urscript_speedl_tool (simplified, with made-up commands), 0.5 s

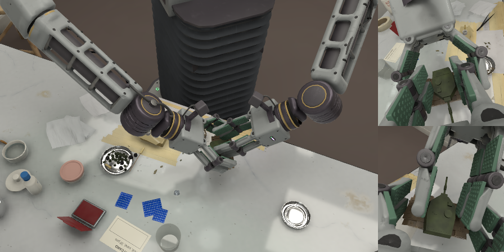R 88 716 457, 81 58 2, 2 0 -100, 95. L 85 688 456, -79 62 -1, -1 -1 100, 38. Camera 815, 0 81 59, 100 0 0

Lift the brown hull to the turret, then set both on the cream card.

right: speedl(in_tool([0.000, 0.000, -0.001, 0.00, 0.00, 0.00]), a=5)
right: rq_move(49)
left: speedl(in_tool([-0.007, 0.001, 0.005, 0.00, 0.04, 0.00]), a=5)
left: rq_move(178)
